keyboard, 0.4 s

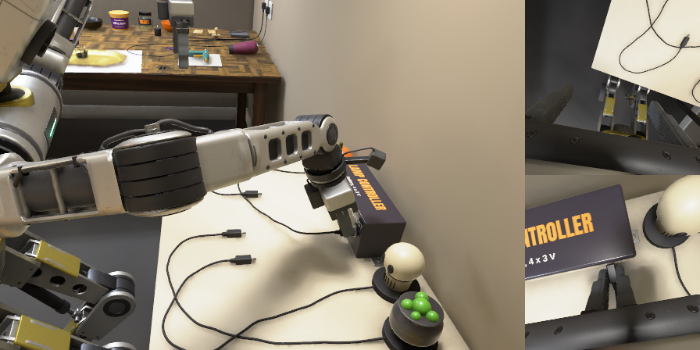R 189 466 600, 42 91 6, 14 -1 -99, 12. L -164 263 922, 0 100 0, 27 0 -96, 110. Base. Camera 519, 4 52 85, 100 -7 0

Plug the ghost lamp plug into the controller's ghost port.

R> a1 z19
